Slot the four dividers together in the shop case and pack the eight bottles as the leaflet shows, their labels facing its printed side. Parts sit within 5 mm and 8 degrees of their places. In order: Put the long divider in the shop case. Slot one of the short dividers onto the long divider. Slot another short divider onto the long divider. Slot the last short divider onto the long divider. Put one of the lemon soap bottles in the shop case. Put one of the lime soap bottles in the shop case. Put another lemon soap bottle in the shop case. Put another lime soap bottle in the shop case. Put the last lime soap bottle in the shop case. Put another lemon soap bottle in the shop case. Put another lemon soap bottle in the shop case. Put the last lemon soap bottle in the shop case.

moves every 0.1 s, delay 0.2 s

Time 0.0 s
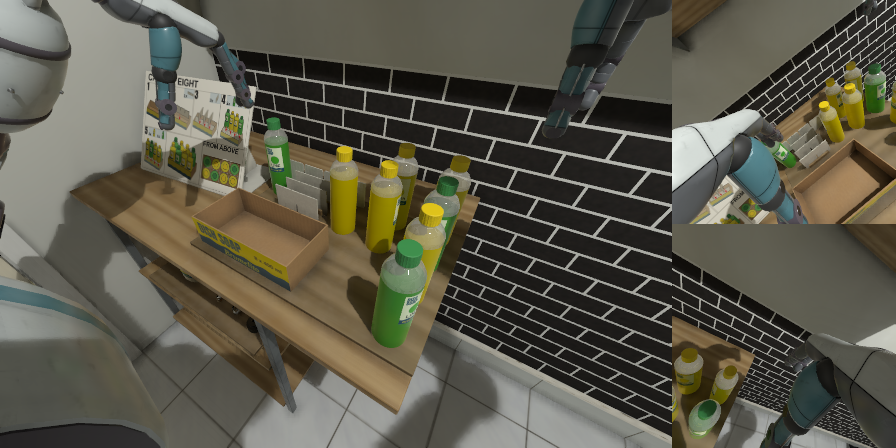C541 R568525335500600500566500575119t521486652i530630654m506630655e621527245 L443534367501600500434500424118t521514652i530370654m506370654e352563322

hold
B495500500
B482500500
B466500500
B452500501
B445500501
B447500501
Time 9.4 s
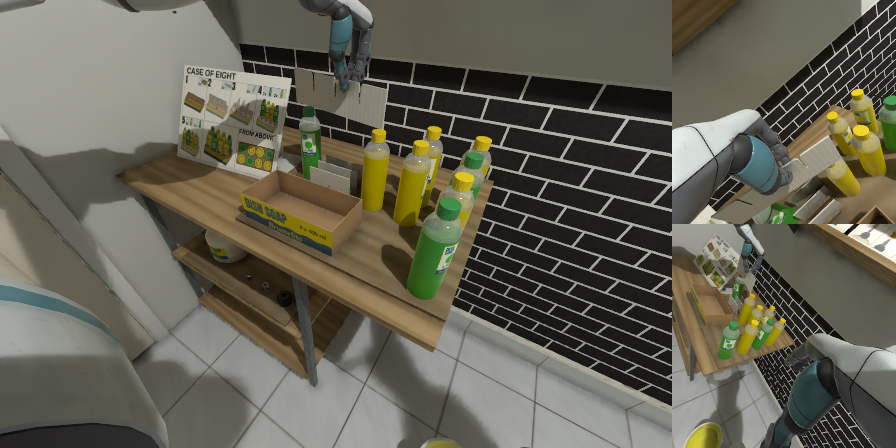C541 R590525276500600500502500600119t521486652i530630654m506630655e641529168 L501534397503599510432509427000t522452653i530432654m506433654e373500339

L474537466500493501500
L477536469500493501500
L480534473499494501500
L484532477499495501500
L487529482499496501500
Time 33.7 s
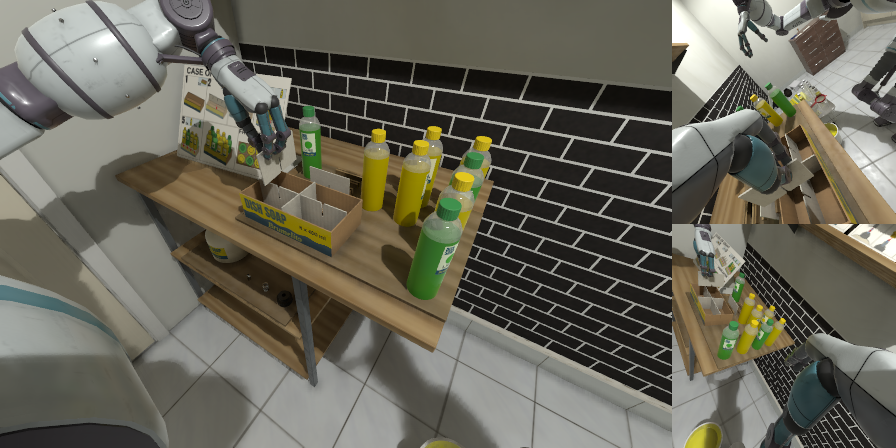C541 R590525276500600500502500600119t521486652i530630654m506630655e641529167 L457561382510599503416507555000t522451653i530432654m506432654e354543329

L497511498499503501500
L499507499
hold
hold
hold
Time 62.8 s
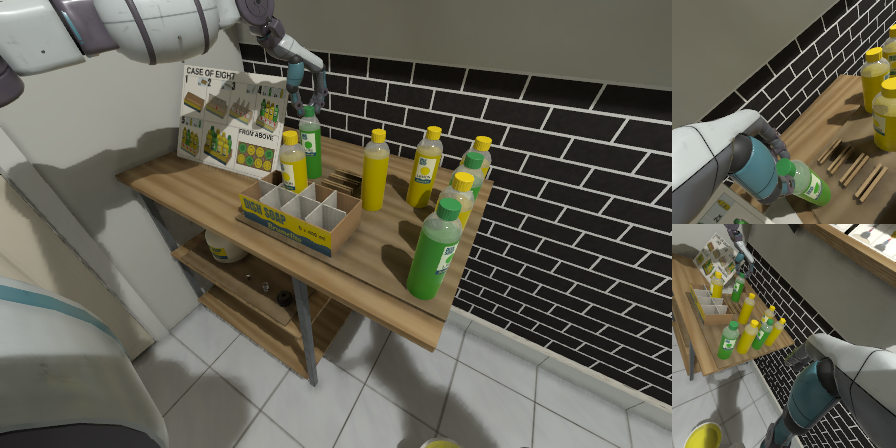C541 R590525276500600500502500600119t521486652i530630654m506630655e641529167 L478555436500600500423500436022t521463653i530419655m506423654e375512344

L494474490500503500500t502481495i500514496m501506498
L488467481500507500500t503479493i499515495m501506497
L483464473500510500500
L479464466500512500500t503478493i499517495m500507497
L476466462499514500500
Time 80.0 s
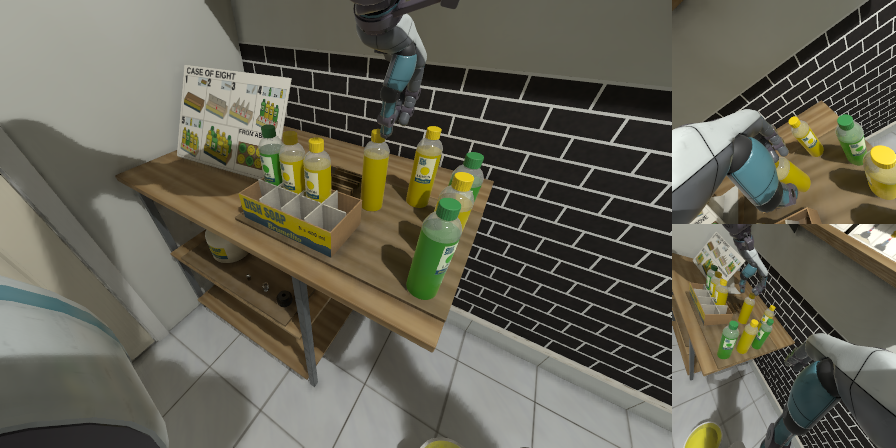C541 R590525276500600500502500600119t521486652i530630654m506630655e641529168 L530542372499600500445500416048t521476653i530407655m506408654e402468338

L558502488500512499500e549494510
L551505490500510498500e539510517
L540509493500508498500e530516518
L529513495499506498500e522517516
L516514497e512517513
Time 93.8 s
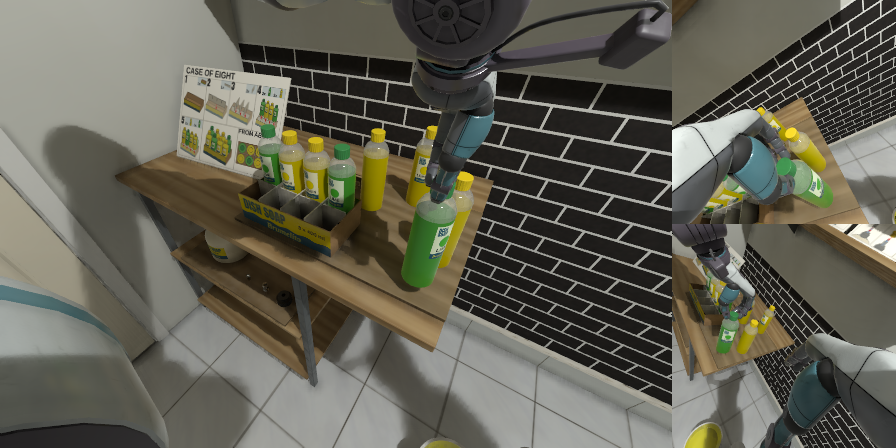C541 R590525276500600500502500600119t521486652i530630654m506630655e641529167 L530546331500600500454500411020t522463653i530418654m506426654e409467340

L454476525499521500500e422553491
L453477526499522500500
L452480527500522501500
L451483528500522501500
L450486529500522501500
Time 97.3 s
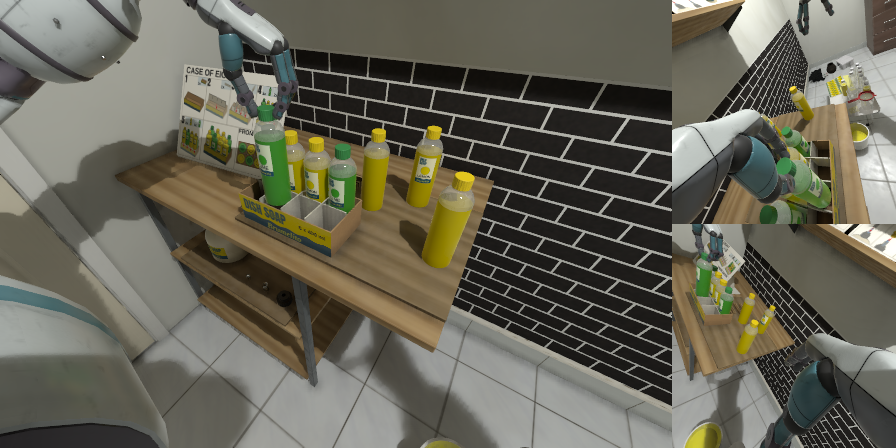C541 R590525276500600500502500600119t521486652i530630654m506630655e641529167 L464538377500600500400500502020t522463653i530418655m506426654e355538330

L500521500e496511495
L500523500
L500522500
L500518500
L500514500
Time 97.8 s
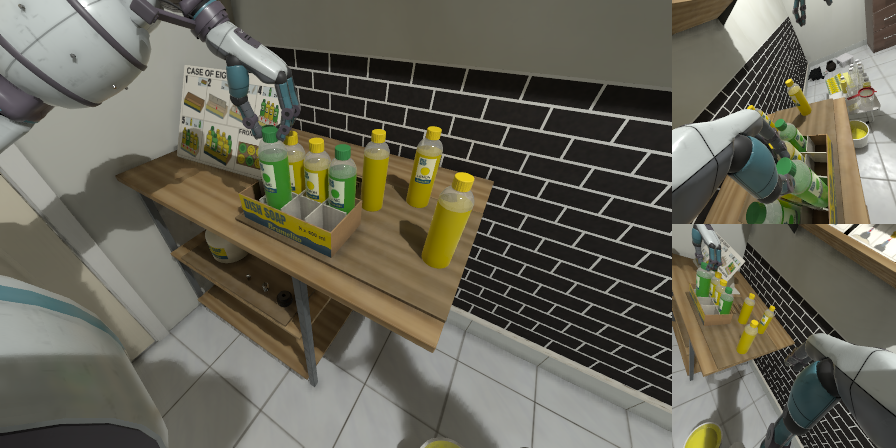C541 R590525276500600500502500600119t521486652i530630654m506630655e641529167 L464550377500600500400500502020t522463653i530418655m506426654e353545328

L500510499
L500505499
L500502499
L500500500i500516495m500506498
hold
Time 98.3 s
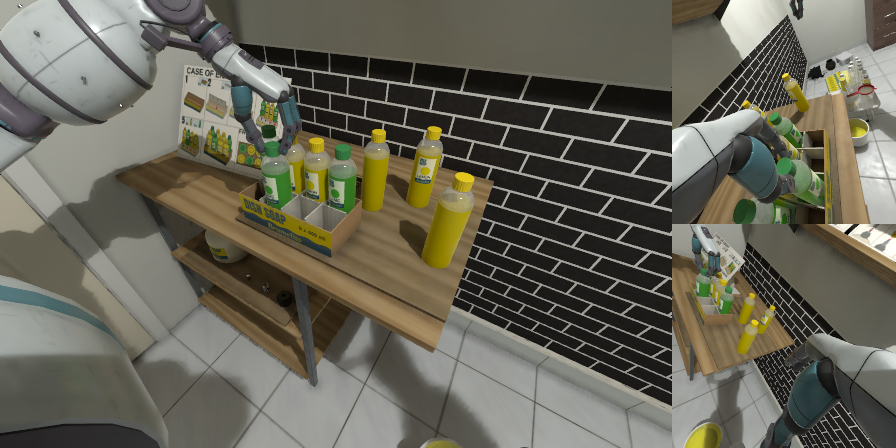C541 R590525276500600500502500600119t521486652i530630654m506630655e641529167 L464555377500600500400500502020t522463653i530418655m506426654e353549327

hold
L500500500t501487496i499510497m501503498
Lt500498500i499502500m501500500
L500499500t500501500i500499500m500499500
L500497500i500499500m500499500
L500492500t500500499i500499500m500499500
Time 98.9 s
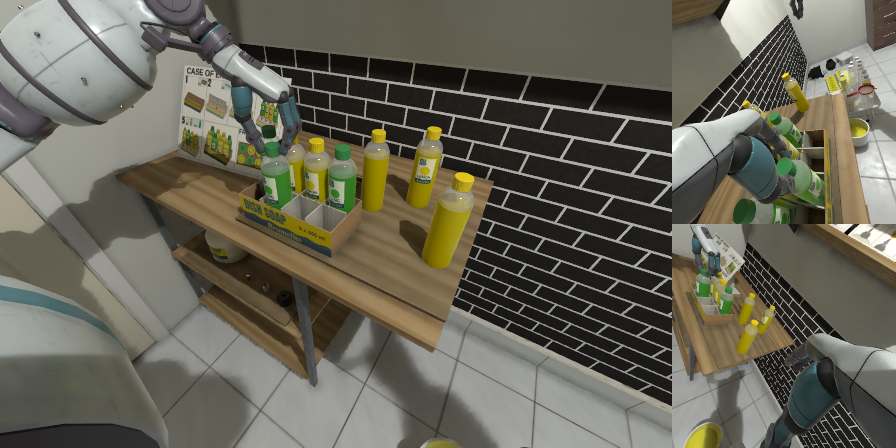C541 R590525276500600500502500600119t521486652i530630654m506630655e641529167 L464555377500600500400500502022t522465653i530418655m506426654e353549327

L500486499i500499500m500499500
L502482500t500503500i500496500m500496500
L505481501500499500500t500507500i500492500m500489500
L513483504500498500500t500510500i500490500m500485500
L523485506500496500500t500509500i500492500m500487500
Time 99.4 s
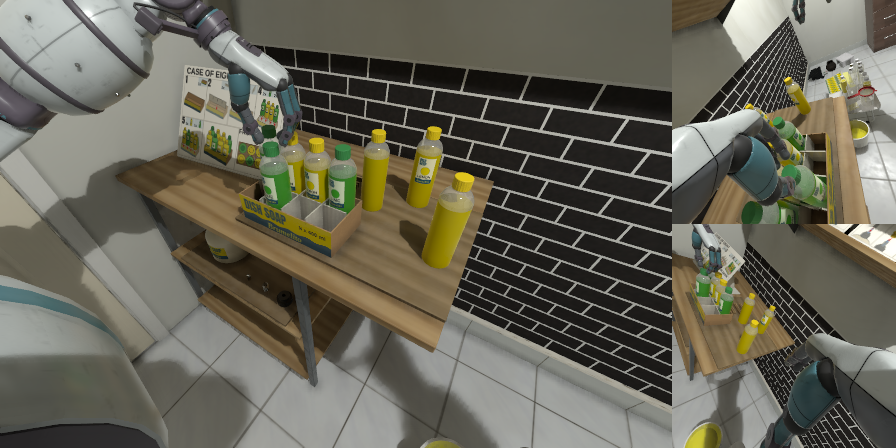C541 R590525276500600500502500600119t521486652i530630654m506630655e641529168 L465548377500600500400500501030t521468653i530413655m505421654e354544329

L537488510500494500500t500505500i500496500
L548492512500492500500i499500500
L555495514501491500500i499502500
L557498515501491499500i500502500e530446517
L557499515501491499500e535449517
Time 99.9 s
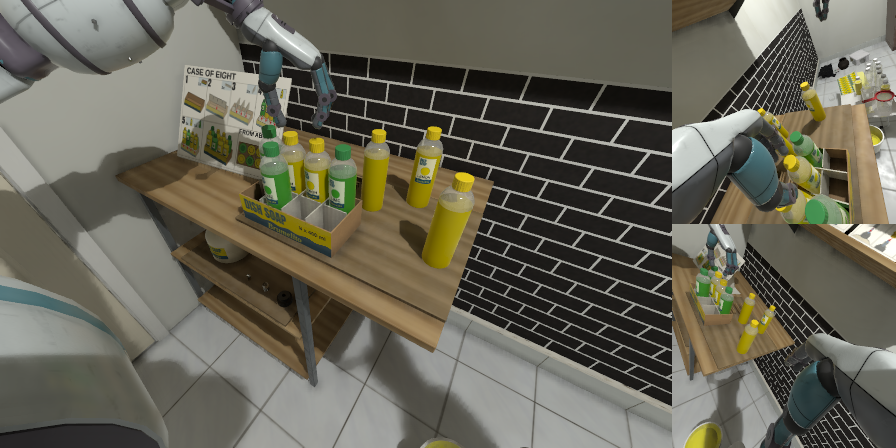C541 R590525276500600500502500600119t521486652i530630654m506630655e641529168 L484543382499600500400499490048t521476653i530407655m505408654e362519335

L557500515501491499500e539454517
L558498515501490499500e543453515
L558500515501490498500e546458514
L558499515501490498500e549462513
L557500515501491499500
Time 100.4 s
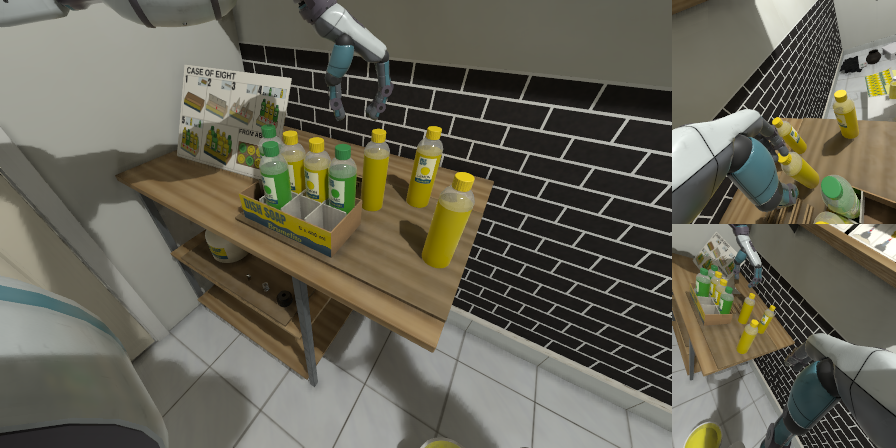C541 R590525276500600500502500600119t521486652i530630654m506630655e641529168 L513542389499600499403499474048t521476653i530408655m505408654e383493343

L557500515502491499500
L556502515502491499500
L550504513501492498500
L543506511501493499500
L533510509501494499500
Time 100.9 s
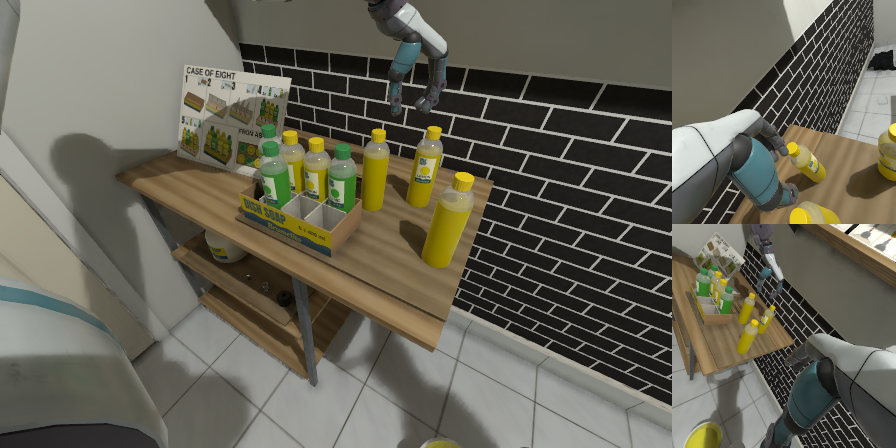C541 R590525276500600500502500600119t521486652i530630654m506630655e641529168 L541542396499600499409499459048t521476653i530408655m505408654e411478349

L524512507501496499500
L513513504501497499500
L505510502
L501506500
L500503500
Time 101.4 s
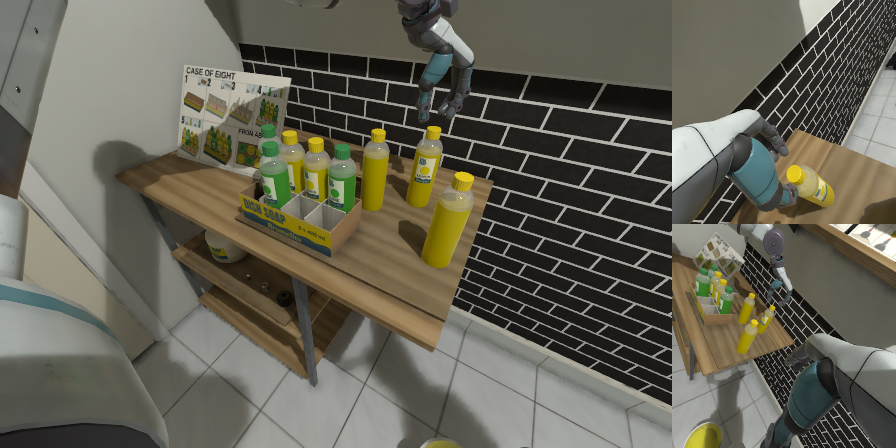C541 R590525276500600500502500600119t521486652i530630654m506630655e641529168 L552547399500600500412499453048t521476653i530408655m505408654e422476350

hold
hold
L500505500t500499500i500503500m500502500
L500511500i500502500m501500500
L500516499t500493499i500505499m500502499
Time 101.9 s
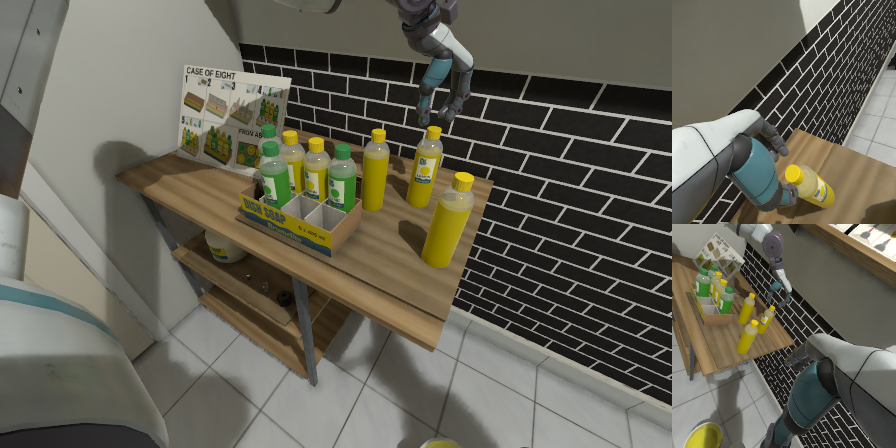C541 R590525276500600500502500600119t521486652i530630654m506630655e641529168 L552548399500600500412500453047t521476653i530408655m505408654e422476350

L500517499t500499500i500502500m500501500
L500514499m500501500
L500509500t500495499i500505499m500502500
L500504500t500500501i500499500m500501500
Lt500498500i500501500
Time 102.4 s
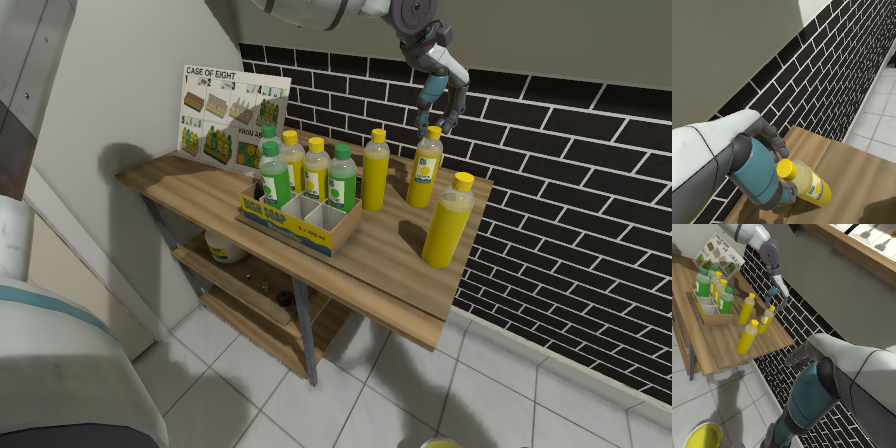C541 R590525276500600500502500600119t521486652i530630654m506630655e641529167 L552556399500600500412500453041t521473653i530412655m506410654e423478351

Lt500502501i500497501m500501501
Lm500501500
Lt500499500i500502500m500501500
Lt500495500i500506500m500504500
Lm500505500
Lt500495500i500506500m500505500
Lt500496500i500506500m500505500
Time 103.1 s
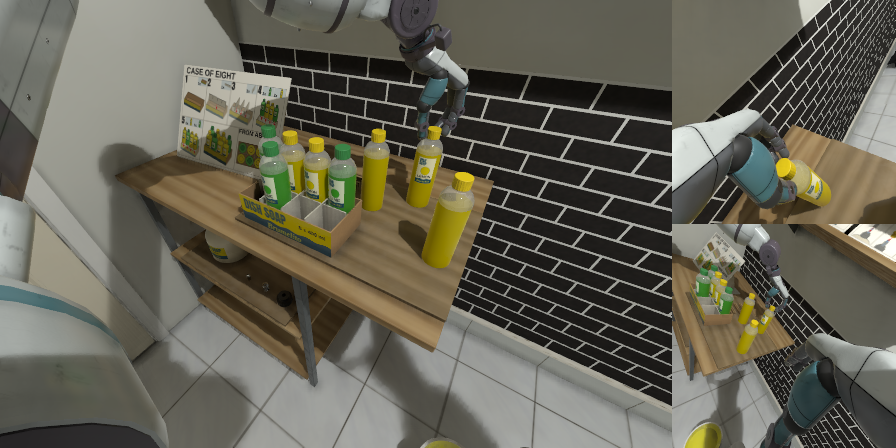C541 R590525276500600500502500600119t521486652i530630654m506630655e641529168 L552556399500600500412500453035t521470653i530415655m506413655e423478351

Lt500496500i500502500m500505500
Lt500501500m500505500
Lm500505500
Lm500505500
Lm500505500
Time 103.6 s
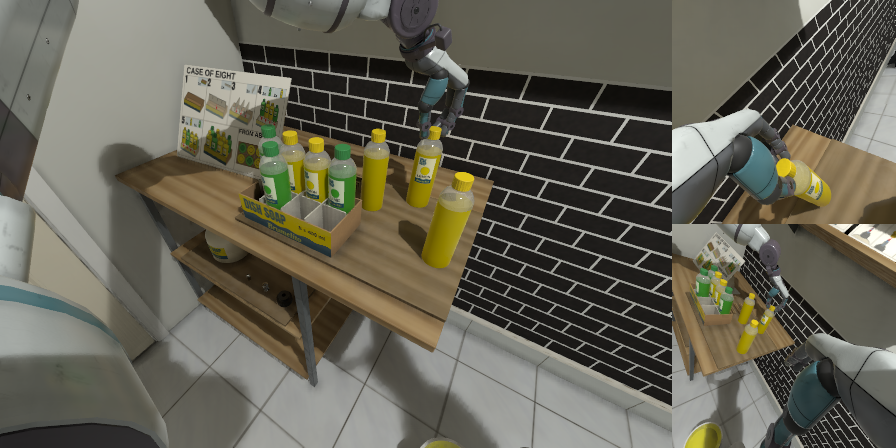C541 R590525276500600500502500600119t521486652i530630654m506630655e641529168 L552556399500600500412500453026t521467653i530418655m506421655e423478351

Lm500505500
Lt500498500i500502500m500501500
Lt500491498i500507498m500502498
Lt501487497i499509497m500502498
L500499500t501486497i499509497m500504498
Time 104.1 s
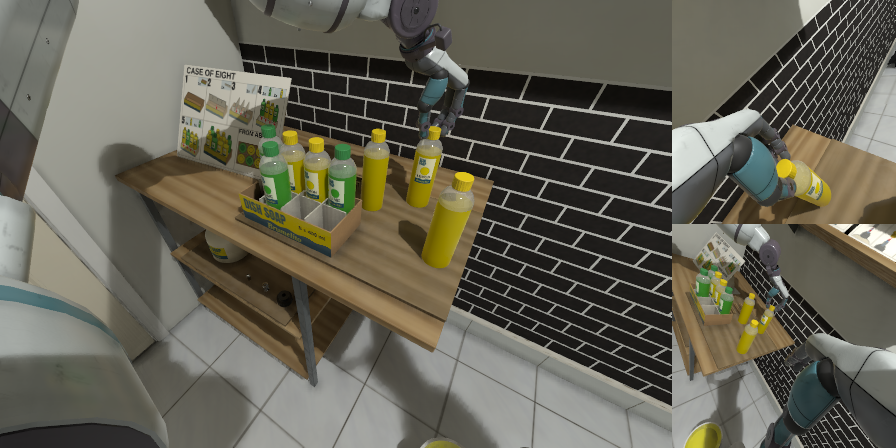C541 R590525276500600500502500600119t521486652i530630654m506630655e641529168 L552556399500600500412500453023t521467653i530420655m506426655e423478351

L500494500t502485496i499510497
L499488499t502484496i500511497m501504498
L496482495500501500500t502483496i500512497
L492479490t502482495i500514496m501505498
L484476481500502500500t502479494i499516495m500506498
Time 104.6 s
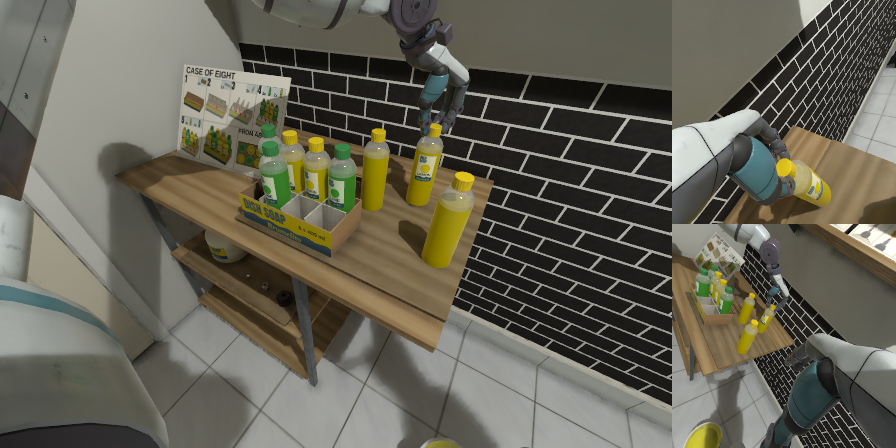C541 R590525276500600500502500600119t521486652i530630654m506630655e641529167 L551553398500600500411500453021t521465653i530420655m506426654e422477350

L476476473500503500500t502478494
L467477464500504500500
L462479458500504500500
L459480455499505500500
L459481454499505500500
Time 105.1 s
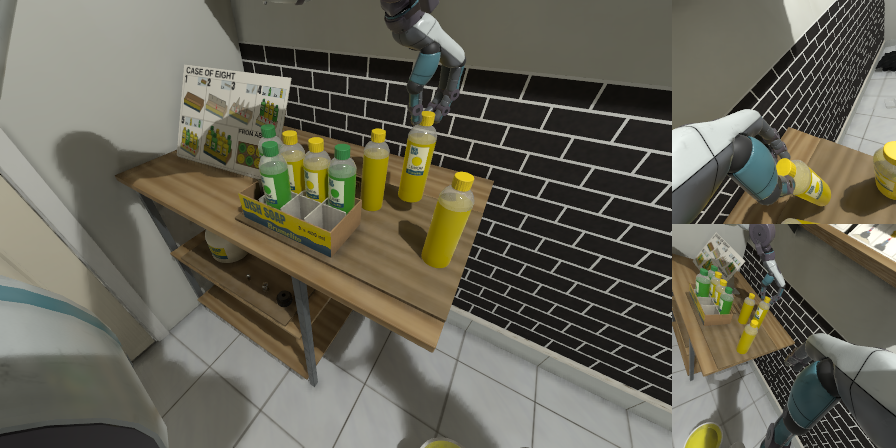C541 R590525276500600500502500600119t521486652i530630654m506630655e641529167 L539542383500600501409501458020t521464653i530420655m506427654e404476345

L459482455499505501500
L459483456499505501500
L460484460499505501500
L460485465498504501500
L462488473498504501500
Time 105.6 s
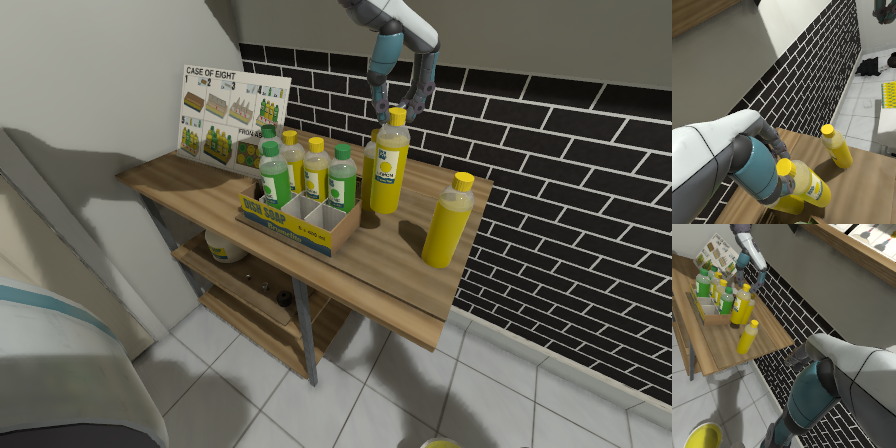C541 R590525276500600500502500600119t521486652i530630654m506630655e641529167 L518534362501600501406502466020t521464653i530420655m505427654e379485337

L463490480499504501500
L463493488499503501500
L462493495499503501500
L462494503499503501500
L462494511499503502500
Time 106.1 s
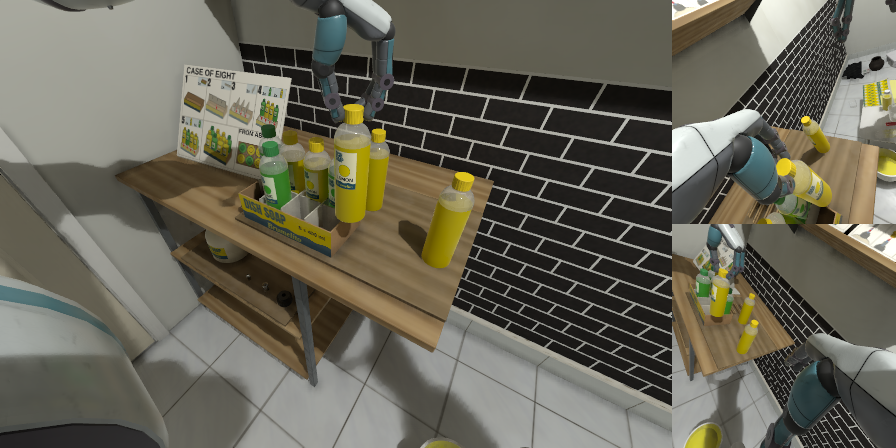C541 R590525276500600500502500600119t521486652i530630654m506630655e641529167 L498530353501600501404502472020t521464653i530420655m505427654e363504333

L465496518499503502500
L468497523499503501500
L474500523499503501500
L479504520
L486507515500501501500
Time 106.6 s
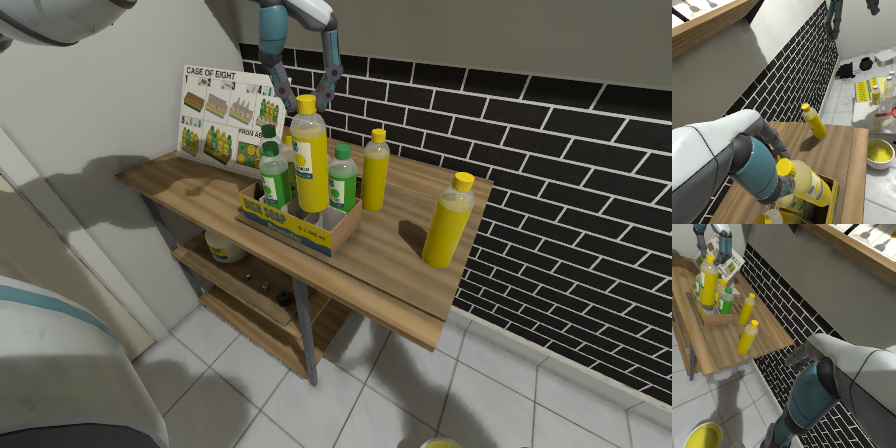C541 R590525276500600500502500600119t521486652i530630654m506630655e641529167 L482528361501600500403501477020t521464653i530420655m505427654e357523332

L490509511500501501500
L495508506
L498507502
hold
hold
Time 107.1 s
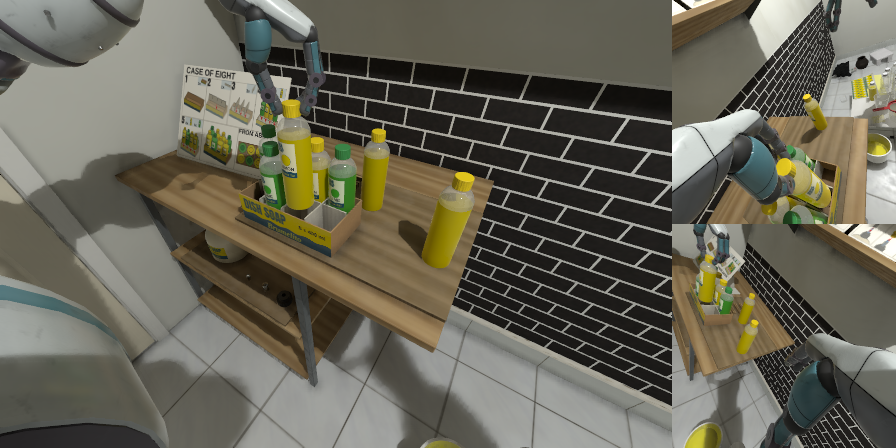C541 R590525276500600500502500600119t521486652i530630654m506630655e641529167 L477533366500600500402500479020t521464653i530420655m505427654e356530332

hold
L500501502
L500503505
L500504506
L500503505
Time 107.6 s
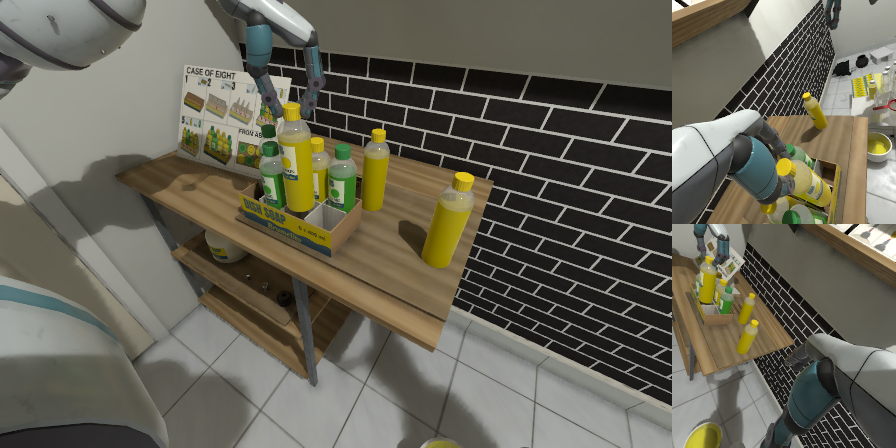C541 R590525276500600500502500600119t521486652i530630654m506630655e641529167 L477534367500600500402500479020t521464653i530420655m505427654e356530332

L500503502
L500505500
L500507500
L500510500
L500513500
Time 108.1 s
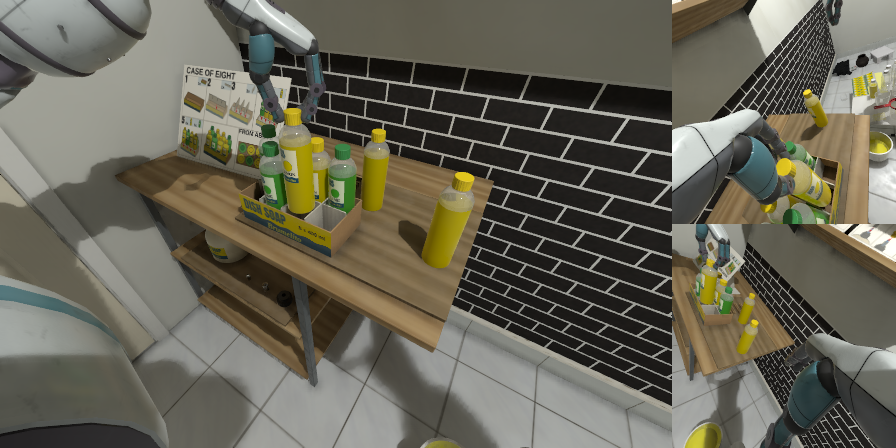C541 R590525276500600500502500600119t521486652i530630654m506630655e641529167 L477537368500600500402500479020t521464653i530420655m505427654e356533332

L500516499
L500520500
L500522500
L500523499
L500520499
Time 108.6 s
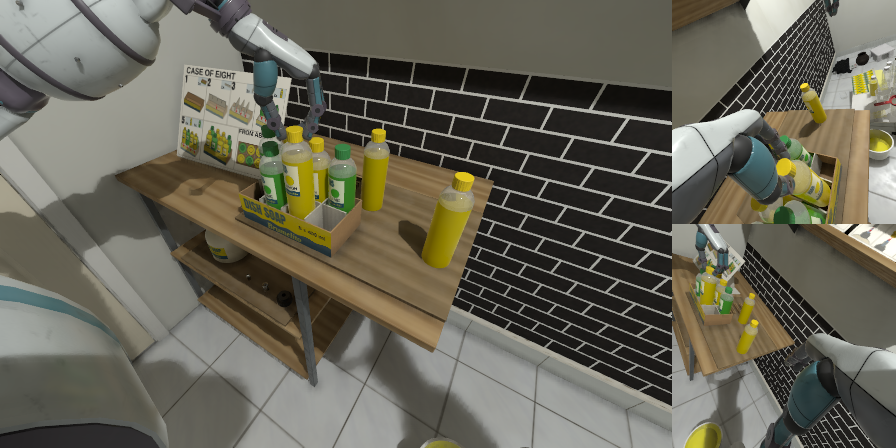C541 R590525276500600500502500600119t521486652i530630654m506630655e641529167 L477547369500600500402500479020t521464653i530420655m505427654e356540331

L500516500
L500511500
L500506499e498504498
L500503499e498500498
hold
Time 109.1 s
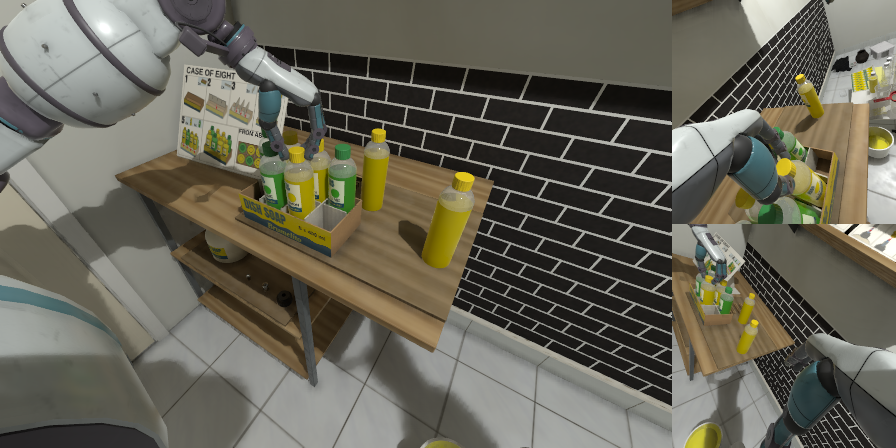C541 R590525276500600500502500600119t521486652i530630654m506630655e641529167 L477555368500600500402500479020t521464653i530420655m505427654e355547330

hold
hold
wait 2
L500500500t501484495i500513496m500503499
Lt500494499i500504499m500501500
L500499500t500501500i500499500m500499500
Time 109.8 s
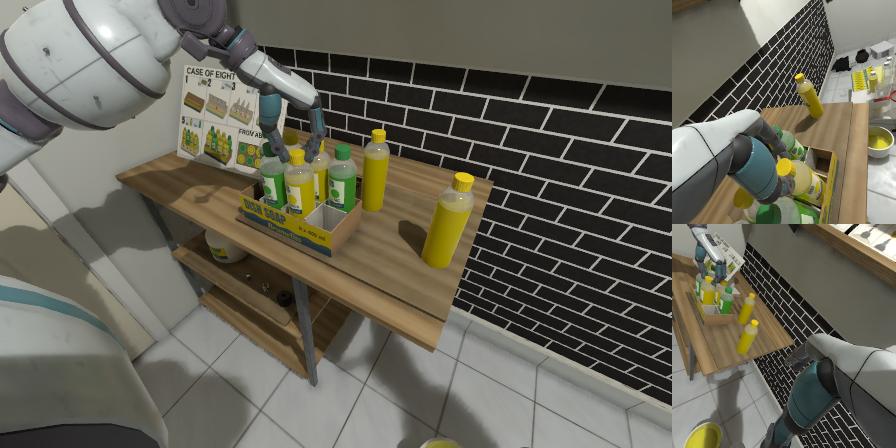C541 R590525276500600500502500600119t521486652i530630654m506630655e641529167 L477555368500600500402500479020t521464653i530420655m505427654e355547330

L500497500
L500491500i500499500m500499500
L500485500t500501500m500499500
L503480499t500503500i500497500m500497500
L507480498500501500500t500507500i500494500m500491500
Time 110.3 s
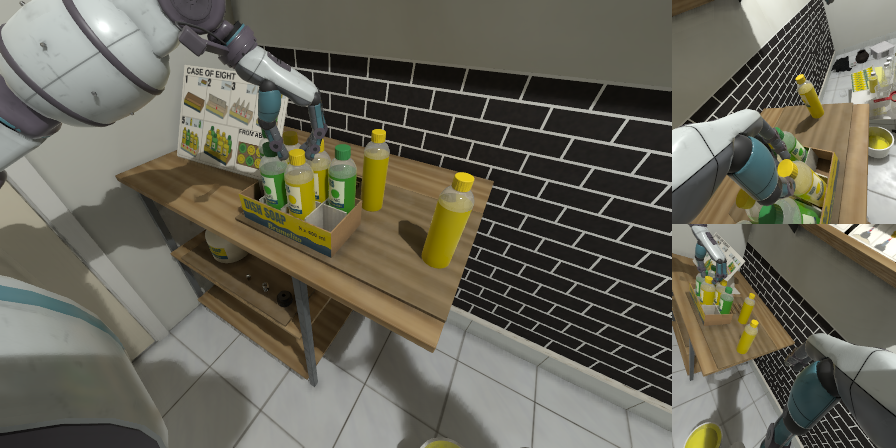C541 R590525276500600500502500600119t521486652i530630654m506630655e641529167 L477552369500600500402500479024t521466653i530418655m505425654e355544330

L518482495500504500500t500509500i500491500m500486500
L530486492500506500500t500509500i500491500m500486500
L544489487500509500500t500505500i500495499
L554493484500511500500t500501500e527421510
L560496482500513499500e538426513
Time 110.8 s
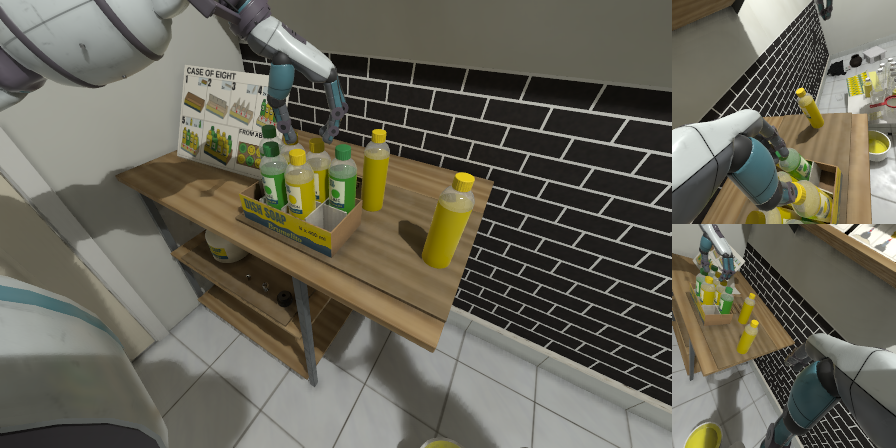C541 R590525276500600500502500600119t521486652i530630654m506630655e641529167 L489544365500600500401500487047t521477653i530408655m505409654e359520333

L562499483500513499500
L562499483500513499500
L562500482500513499500
L562500482500513498500
L560501482499513498500
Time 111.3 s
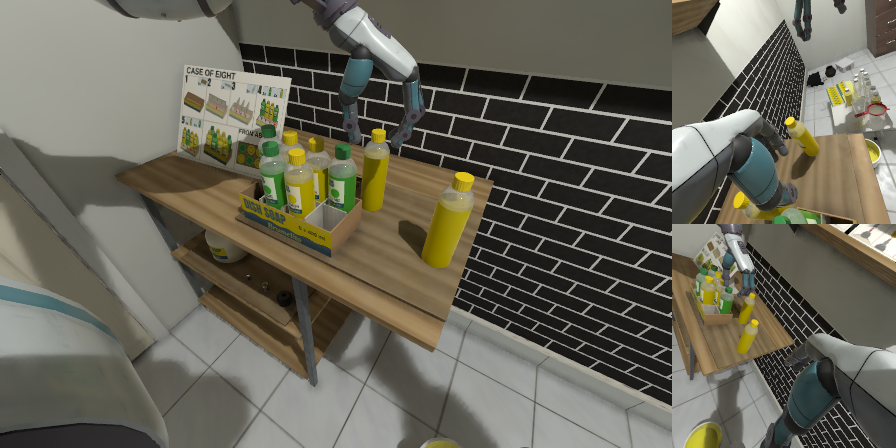C541 R590525276500600500502500600119t521486652i530630654m506630655e641529168 L519542356498600501400498509047t521476653i530408654m505408654e384486340

L555503484499512499500
L549506486500510499500
L539510489500508498500
L528513491500506498500
L515513496
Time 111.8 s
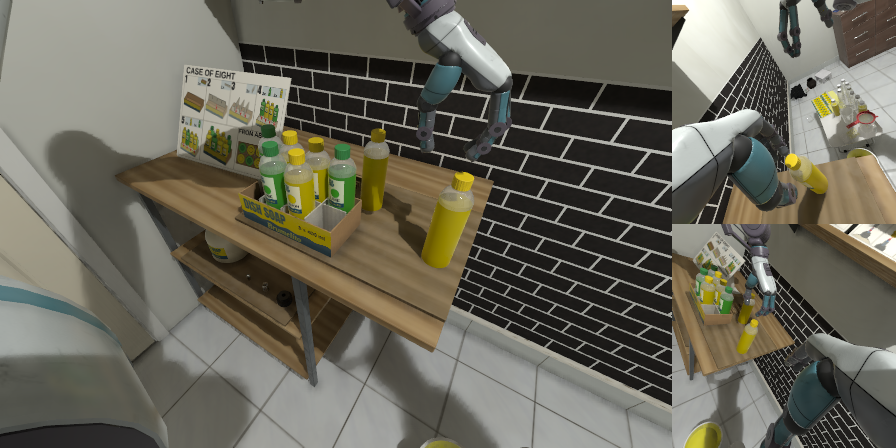C541 R590525276500600500502500600119t521486652i530630654m506630655e641529168 L545544348499600500404499528047t521476653i530408654m505408654e410476347

L507511498500502499500
L502507499
hold
hold
hold
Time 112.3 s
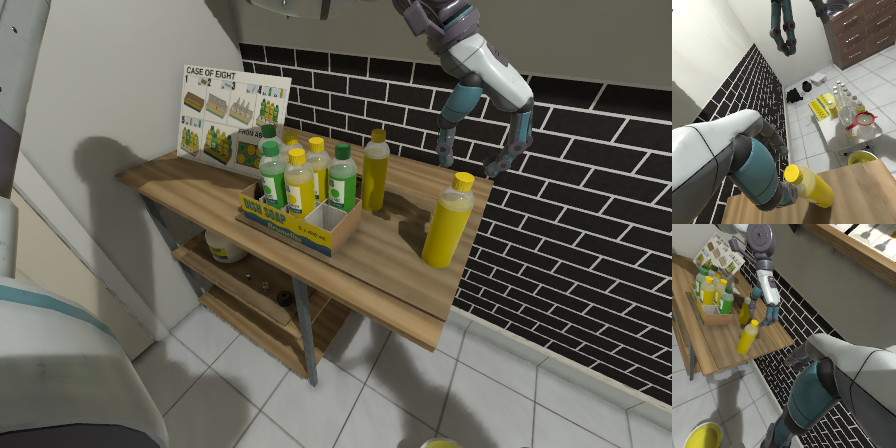C541 R590525276500600500502500600119t521486652i530630654m506630655e641529168 L550548347500600500405500531047t521476653i530408654m505408654e415478349

L500505500t500497500i500502500m501503500
L500510500i500503500
L500515500t500499500i500500501m500499500
L500516500t501495499i500501500m500501500
L500513500t500499500
L500509500m500501500
